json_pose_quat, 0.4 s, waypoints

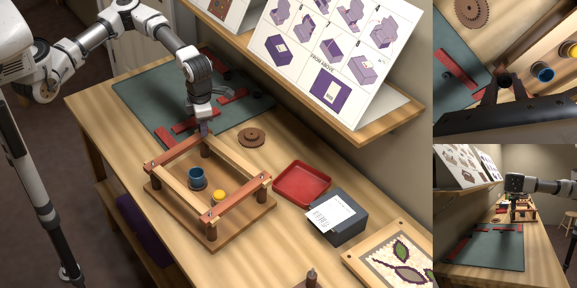R 612 -266 938, 0 0 -100, -35 -94 0, 29. Base. Camera 49 -1279 2018, 37 61 -70, 83 -55 -4
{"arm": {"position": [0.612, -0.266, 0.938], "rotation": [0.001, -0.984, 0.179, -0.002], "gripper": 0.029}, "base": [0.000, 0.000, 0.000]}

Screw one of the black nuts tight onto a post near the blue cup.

{"arm": {"position": [0.613, -0.267, 0.939], "rotation": [0.003, -0.801, 0.599, 0.001], "gripper": 0.016}}
